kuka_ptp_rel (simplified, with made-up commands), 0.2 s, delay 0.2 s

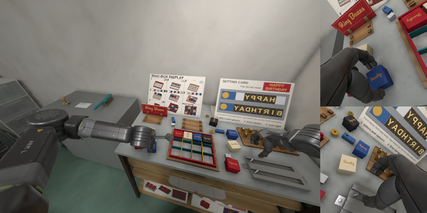R joints 99 70 -100 111 -120 59 -126, 510 -330 93, 0 0 -100, 100 -4 0, 56, tips 15 12 124, 24 82 126, 6 83 125, -10 40 67, -21 39 60. L joints 88 47 -100 126 42 -85 98, 444 165 41, 0 0 -100, -97 -23 0, 56, tips 15 -11 124, 24 -82 125, 7 -82 125, -10 -41 66, -21 -39 60. Torso joints 256. Base. Head 15 31. Camera 116 22 542, 79 22 -58, 26 -97 -2

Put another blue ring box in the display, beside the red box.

R: GRIP(56.1)
L: GRIP(45.5)
L: SET_thumb({thumb_x 0.0, thumb_y -2.6, thumb_z 0.0})
L: SET_index({index_x 0.0, index_y 2.6, index_z 0.0})
L: SET_middle({middle_x 0.0, middle_y 2.5, middle_z 0.0})
